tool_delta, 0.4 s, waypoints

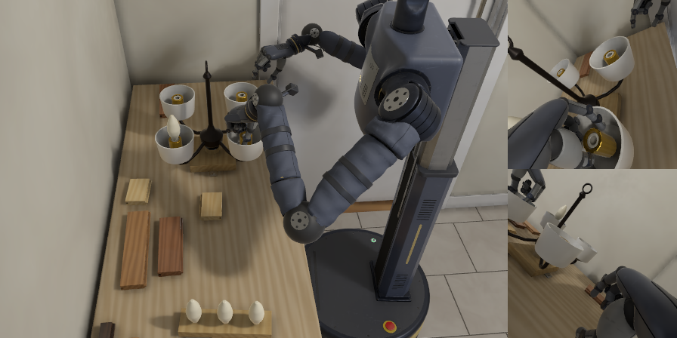R 32 932 1417, -48 85 -23, -77 -53 -36, 32, tips 15 14 124, 15 79 126, 6 44 74, -10 40 66, -21 39 60. L -19 897 1066, 0 100 0, 65 0 -76, 10, tips -5 -30 124, 34 -64 125, 7 -45 70, -10 -42 61, -21 -41 56. Base. Camera 1894, 0 69 72, 100 0 0

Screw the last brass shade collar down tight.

R500500500t500500500i500500500m500500500r500500500l500500500 L500500500500500500513t520507500i481493500m500500500r500500500l500500500 B500500500
